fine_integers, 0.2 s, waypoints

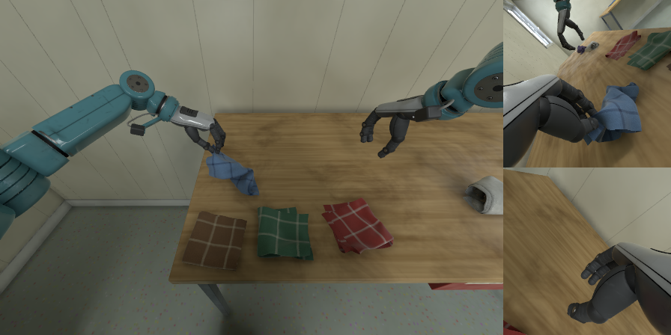R 563 -300 953, 0 0 -100, 99 17 0, 44, tips 15 17 124, 21 76 125, 4 77 125. L 619 110 895, 1 -26 -97, -4 96 -26, 0, tips 17 -45 122, 24 -58 125, 5 -58 125. Base. Head 0 45. Camera 211 0 1225, 71 0 -71, 0 -100 0
56274,-30022,95324,-20211,-24015,-16,4399,1483,1738,12435,2132,7605,12543,355,7669,12548,61890,11029,89490,-620,31131,-4120,0,1738,-4475,12185,2383,-5793,12475,451,-5761,12478,0,0,0,-4,7844

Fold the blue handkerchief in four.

56306,-30001,95313,-20288,-24013,-54,4446,1468,1725,12434,2130,7617,12543,352,7662,12552,62537,13032,86662,-608,31254,-3375,0,2046,-7348,10566,1931,-3567,11365,485,-4548,11866,-4,6,-1,-56,7861
